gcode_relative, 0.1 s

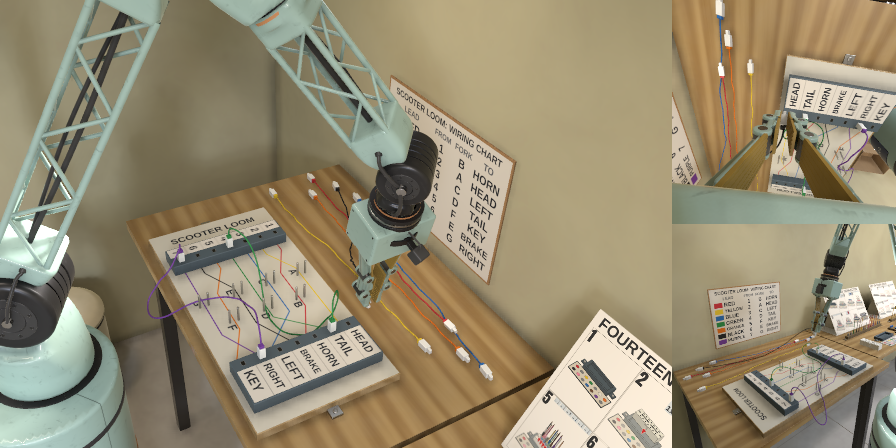R 368 -491 156, 19 18 -96, -80 60 -4, 12. Camera -566 -784 1029, 75 30 -59, 39 -92 4

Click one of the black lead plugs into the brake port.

G91 G1 X-15.4 Y11.3 Z-2.0 A3.2 B-2.1 C-0.2 S0.0
